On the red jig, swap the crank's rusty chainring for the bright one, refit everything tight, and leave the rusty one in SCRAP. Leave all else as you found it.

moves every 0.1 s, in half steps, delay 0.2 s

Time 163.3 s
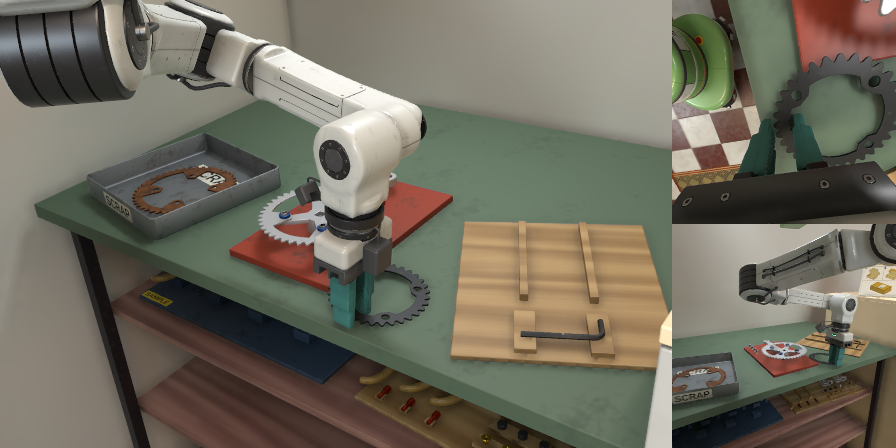C529 R494639447491599505563502578024e447562505

hold
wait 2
R499484498499500498500
R499464498
R502438499499500498500
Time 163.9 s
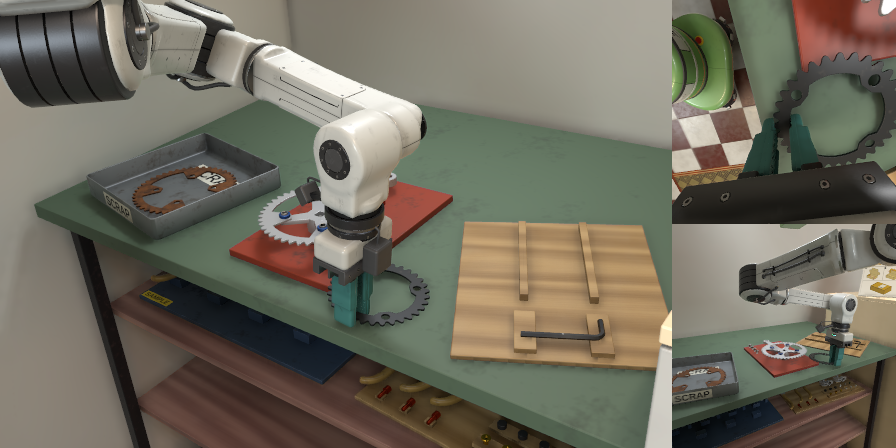C529 R494639447491599505563502578018e447562505

R501422502499500496500
R490424522496500495500
R476440545496500495500
R463466571496500495500e376484495
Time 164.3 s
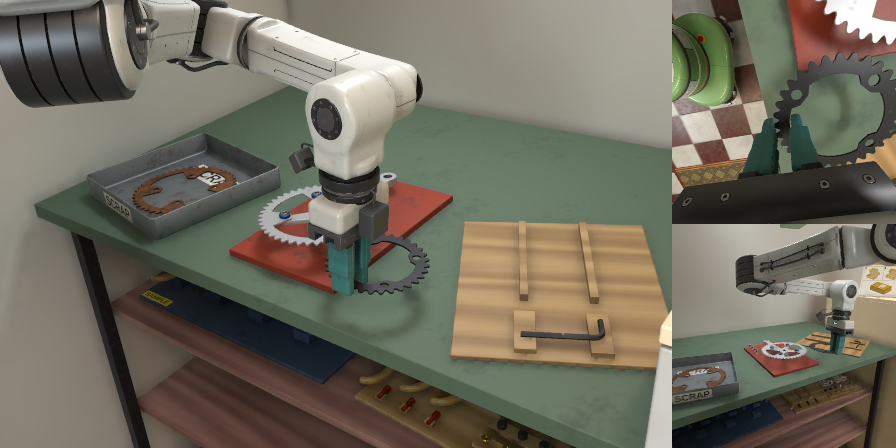C529 R495627447493600504563501578018e446556506

R453488589496500495500e350502479
R449500594496500495500e348520463
R452500591499500496500e372510461
R463500573499500496500e409496468
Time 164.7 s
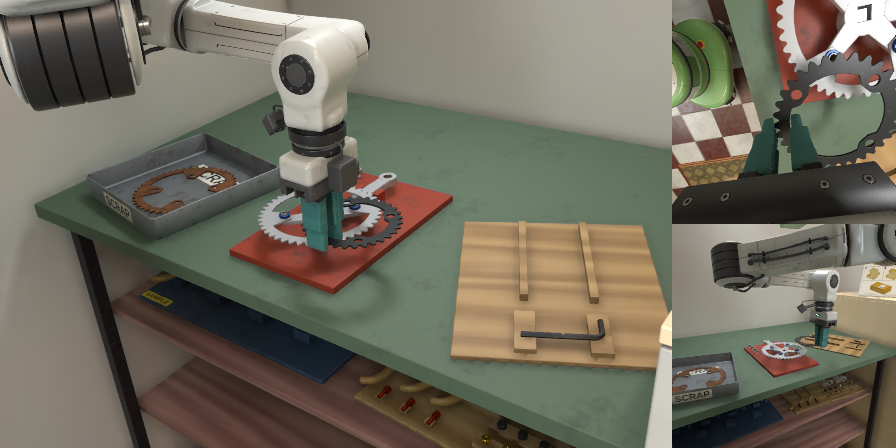C529 R486619463498600501563501578018e422551506

R473500552
R485500527
hold
hold
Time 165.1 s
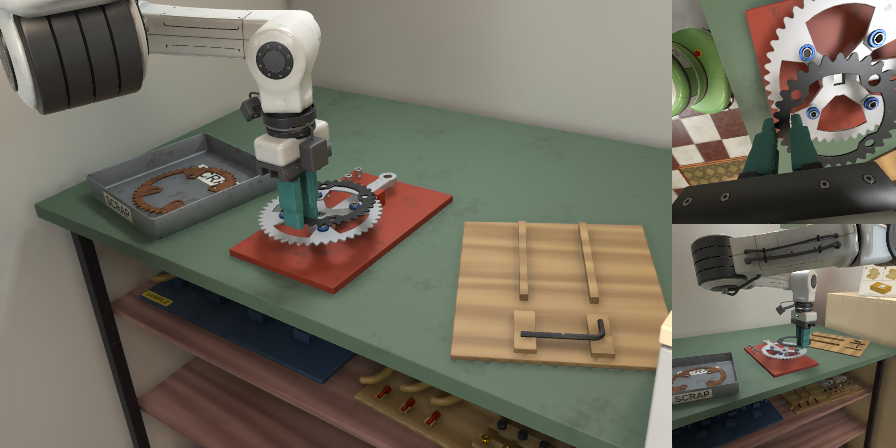C529 R479619477500600500563500578018e401551499

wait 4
R501500498
hold
hold
R500500500
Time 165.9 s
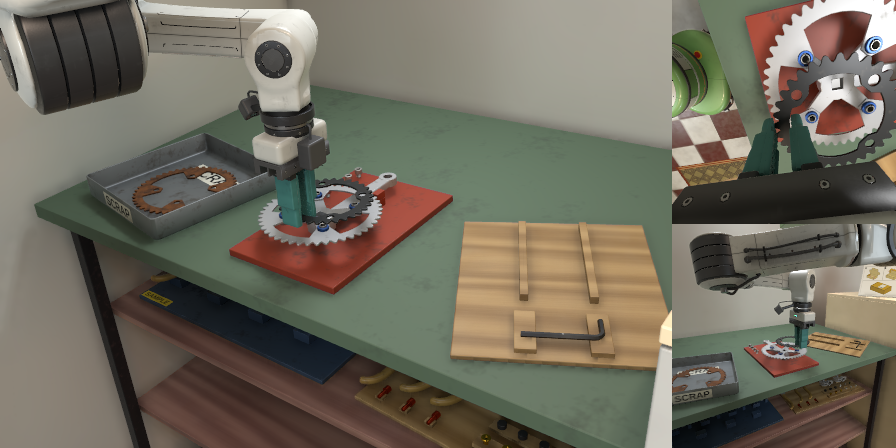C529 R479619477500600500563500578018e400551499

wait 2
R492508517499502498500
R487518533
R484522538
R487520533
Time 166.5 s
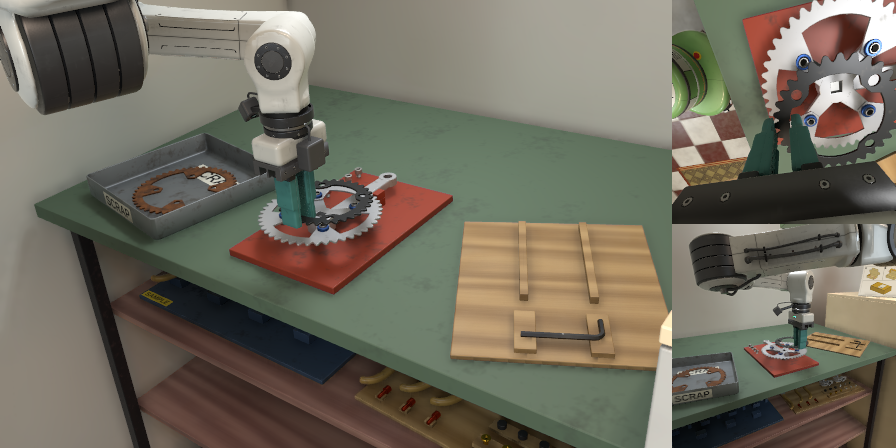C529 R478621479500600500564500577018e399551499

R492518521
R496516507
R498512501
R500508500
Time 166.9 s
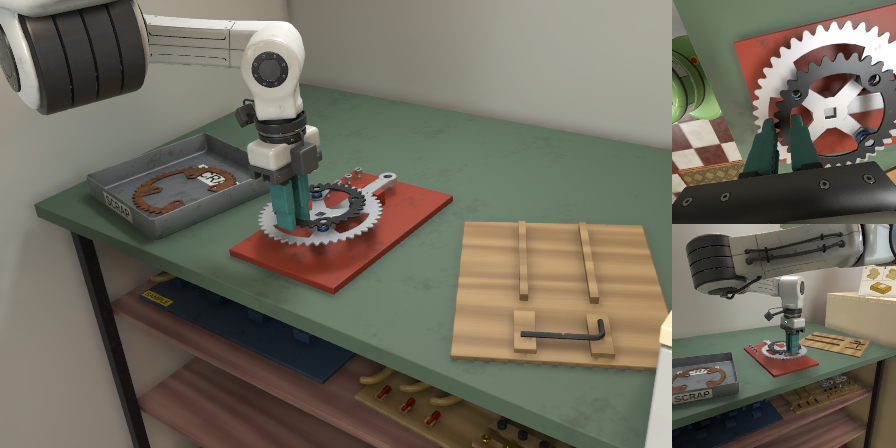C529 R476625485500600500564500577018e395552496

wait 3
R500504500
R501502502
R499502502
R498502501
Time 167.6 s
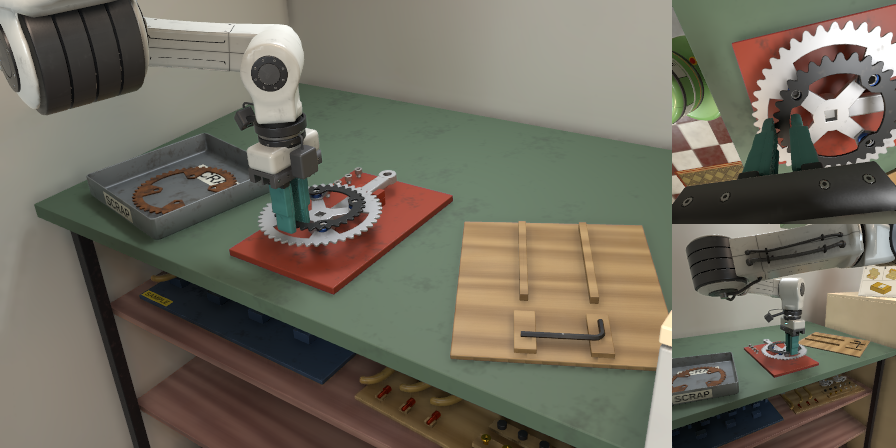C529 R476626485501600500564499577018e395553496

R498502499
R499502496
R501502496
hold
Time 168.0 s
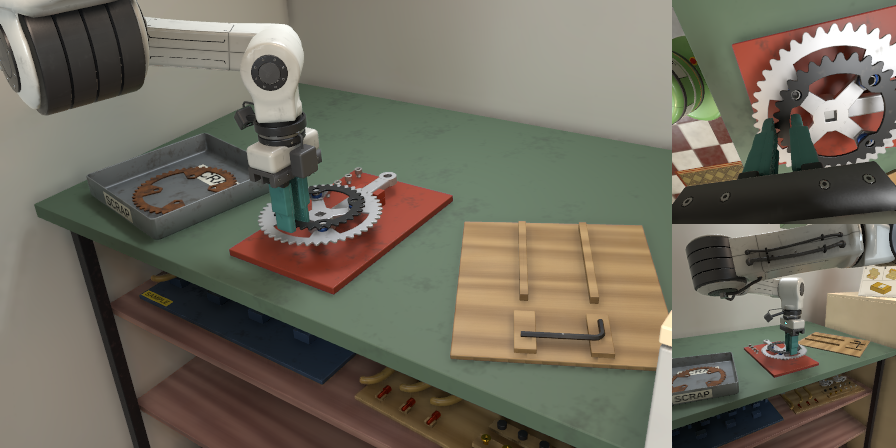C529 R476625485500600500564500577018e394553496

R502500499
R502500501500502500500
hold
R501498502
